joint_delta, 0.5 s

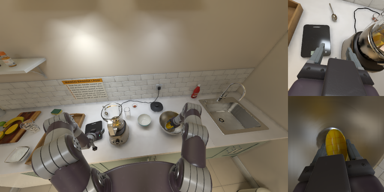R joints 25 77 10 74 -112 -17 -27, 523 -338 968, 30 16 -94, 85 41 34, 64. L joints 33 38 54 89 -32 -48 0, 467 346 1076, 74 1 -68, 2 -100 0, 72. Torso joints 992. Base. Head -6 43. Camera 26 -8 1873, 73 -7 -68, -10 -99 0

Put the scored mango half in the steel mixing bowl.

R498500501499503501499494 L503501498499496502501500 B500500500 E500500
